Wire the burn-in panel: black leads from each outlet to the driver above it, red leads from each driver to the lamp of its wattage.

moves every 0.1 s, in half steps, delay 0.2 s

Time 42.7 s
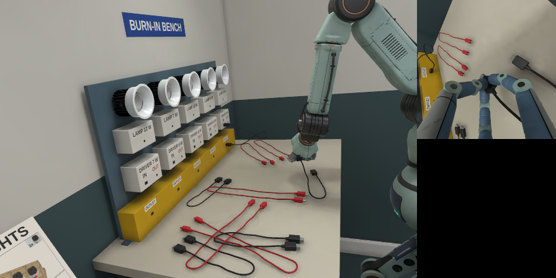C516 R573606524498569572495572431009t500494643i514504645m484505644e604481479

R431478555472482499500t500510495i468490477
R434490553472472499500
R441498547474464500500t500509495m531491479
R443504543479456504500
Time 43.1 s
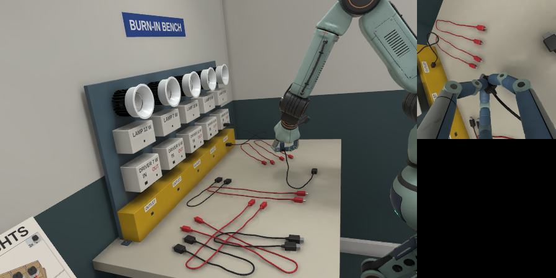C516 R560599535493580560498560420009t500494643i514504645m484505644e611477484

R445510542486454507500
R454510537494458508500
R460510533501462509500
R462512527502464510500t500508496i468491477m531491479
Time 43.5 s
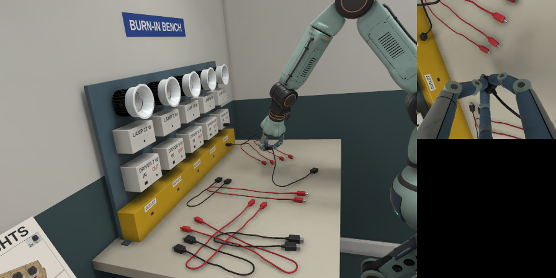C516 R547600545476588542522547414009t500494643i514504645m484505644e611479491

R453516534508458512500
R437522547517446516500
R428528552523444518500
R425528553531450520500t500507497
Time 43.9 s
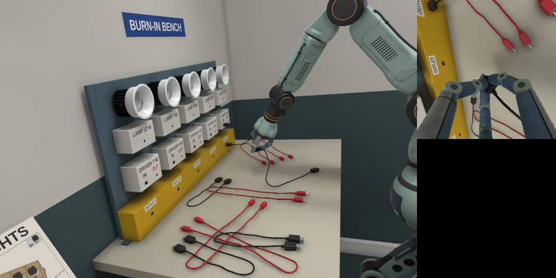C516 R538602550461585535539550423009t500494643i514504645m485506644e607483497

R424528550535458519500
R426528547535468519500
R434526537526480515500t500506496i467491476m532491478
R447522528517490511500
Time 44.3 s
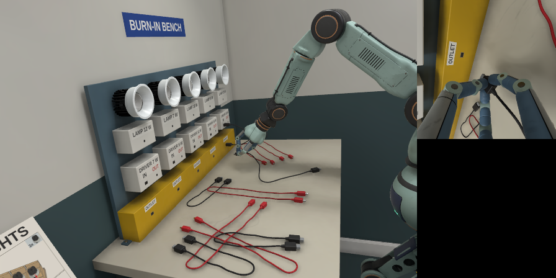C516 R519608563436570531557570458009t500494644i514504645m485506644e599495509

R460516518509494508500
R474512511505498504500t500505498m531492479
R485508505i467492476
R493504501m532492478
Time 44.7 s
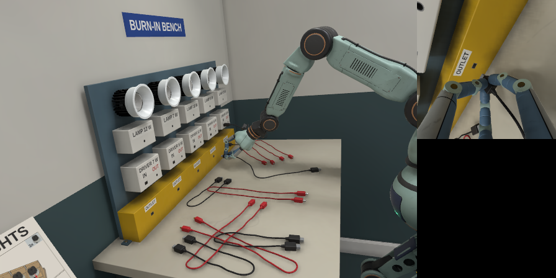C516 R507612570427560533554580474009t500494643i514504645m485506644e593506514

Rt500505498
Rt500504498
R501500498
hold
hold
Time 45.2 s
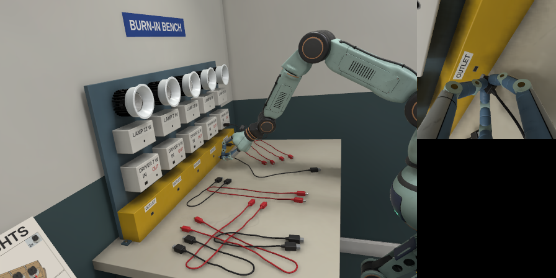C516 R505613571426559534553581475009t500494644i514504645m485506644e592508515

R501500498
Ri466492475
Rm532492477
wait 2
R492498503501500503500
R486498507t500503498
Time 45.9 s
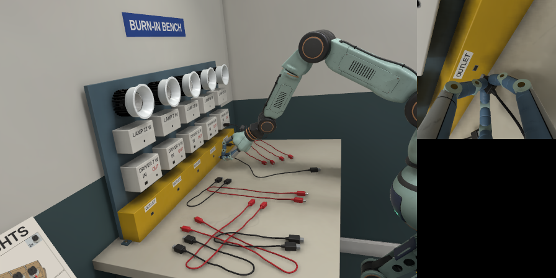C516 R505613571426559534553581475009t500494643i514504645m485506644e592508515

R483500508501500503500
R483498508500500504500t500503499i466493475
R486498507m533493477
R489500506
